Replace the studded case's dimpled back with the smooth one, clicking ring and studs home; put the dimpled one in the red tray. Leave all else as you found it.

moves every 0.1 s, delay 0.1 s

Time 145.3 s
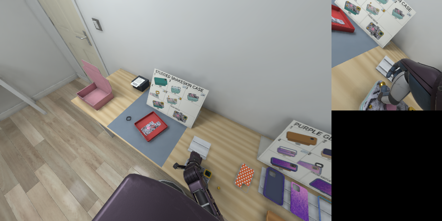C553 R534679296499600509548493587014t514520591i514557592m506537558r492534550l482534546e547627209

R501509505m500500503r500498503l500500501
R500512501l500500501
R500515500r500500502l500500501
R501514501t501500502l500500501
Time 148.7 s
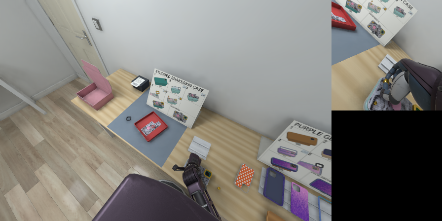C553 R533682293499600509548493587003t514527590i515549593m506537554r492533549l482533545e545627205

Rt502510494i502489493l500501499
Rt502511494i503488492
Rr499501499
Rl500501499
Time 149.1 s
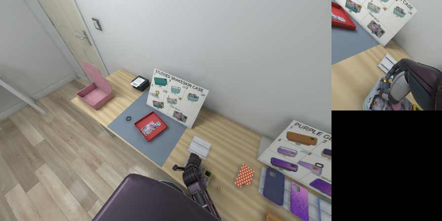C553 R533682293499600509548493587003t515527590i515549592m506538553r492534548l482534543e545627205

Rt501508496i502491495
R500499500t500503499i501497499r501500500l500499500
R500500500t500499500i500501500l500499501
Rt500497500i499503500
R500498500t500494501i499505499
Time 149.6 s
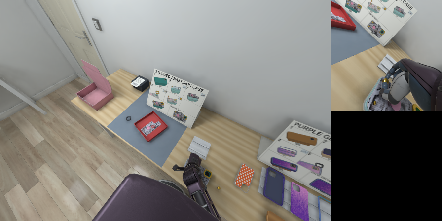C553 R533682293499600509548493587005t515526591i515550593m506538553r492535547l482534543e545627206

R502490498t499492501i499509499m500499504r499499502l500500502
R507483494499498500500t499497500i499507499m500499506r499499505e516497493
R519486484499492500500i500503499m500499507r499499504
R531493475499486500500m499500505l501499504
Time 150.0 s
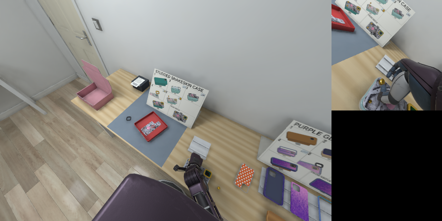C553 R536677291499600508546493589014t515520591i514558592m506536557r492534551l482534545e553625202

R537498469499483501500i500499500m499500504r500500502
R540500466499482501500
R540500466499482500500r500500502
R540500467499483500500r500500502l500500501e550458481
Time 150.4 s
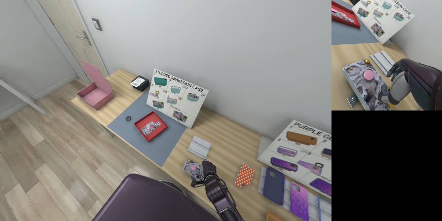C553 R552676277496600506522495597013t514521590i514557592m505536562r492534553l482533549e574613190

R539501467499483501500l500500501
R537505469498484501500l500500501
R527517477499488500500r500500501
R516528487499493500500
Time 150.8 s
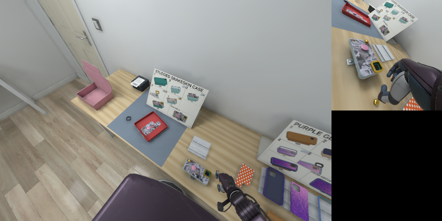C553 R568678263495600504498496600012t514522590i514557592m505536562r492534555l482533550e588598186

R506529495
R501524499
R499513500
hold
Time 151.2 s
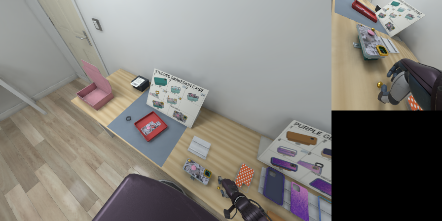C553 R570689261494600503494497600012t514522590i514557592m505536562r492533555l482533550e587601189

hold
hold
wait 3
R499505500
R498509500
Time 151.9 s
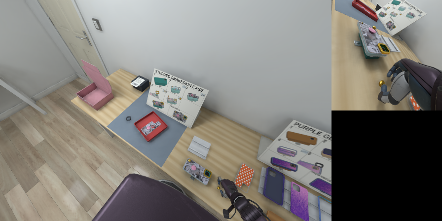C553 R571689261495600503494497600012t514522590i514557592m505536562r492533555l482533550e586602189

R498510500
R499509500
R499505500501500500500
hold
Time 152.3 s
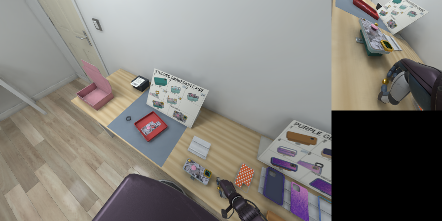C553 R570693261494600503494497600012t514522590i514557592m505536562r492533555l482533550e585604190

hold
R499501501t500504501i501495500
hold
hold
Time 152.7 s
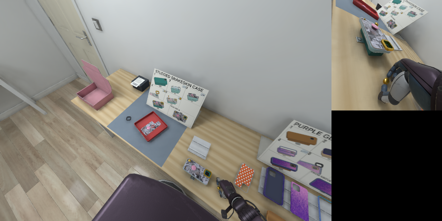C553 R570693261495600504494496600010t514523590i515555592m505536562r492533555l482533550e585604190

Rt500503500i500495500
Ri500495500
Rt500502500i500495500
Rt500497500
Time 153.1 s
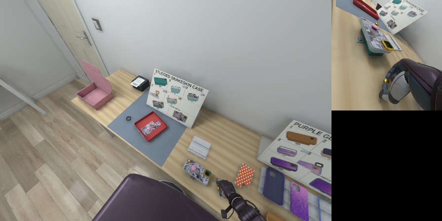C553 R570693261494600504494496600005t514526590i515550592m505536562r492533555l482533550e585604190

Rt500501500i500498499r500500499
Rt501503499i501497498m500500498r500500498l500500498
Rt501504499m500500497l501500498
Rt501504499i501496499r500500497
R500500501m500500497l501500498
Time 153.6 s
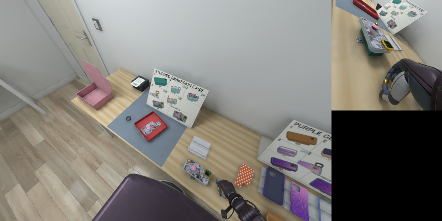C553 R570693261494600504494496600004t515526590i516549591m505536560r492533554l482533548e584604190

R500498501r500500498
R499495501t500504499i500496498m501500497r500500498l500500498
R499490501t500505499i500495498r500500498l500500498
R500482500
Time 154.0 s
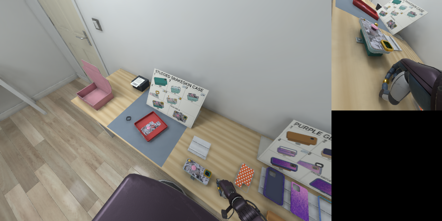C553 R570692261495600504494496600004t515526590i515548592m505536557r492533551l483533546e585603189

R499474501t501505498m500501498r500501498l500501499
R496470502
R491470505
R477479512
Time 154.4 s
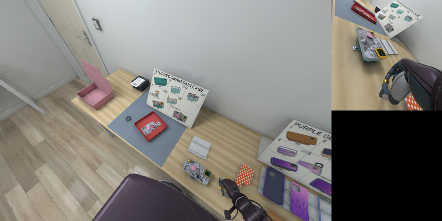C553 R569681261495600504494496600004t515526591i515548592m506537555r492534549l482534545e589597186

R462489520t500505498r500501499l500501499
R453496525e482526515
R451499526
R450500527
